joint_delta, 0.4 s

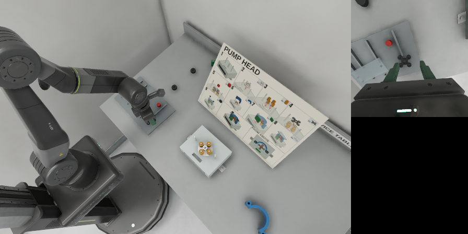R joints -4 33 112 -1 36 20, 425 -42 61, 0 -1 -100, -26 -96 1, 56. Torso joints 487. Camera 347 -483 941, 16 37 -91, 72 -68 -15

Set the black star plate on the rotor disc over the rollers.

R472525512504461536503
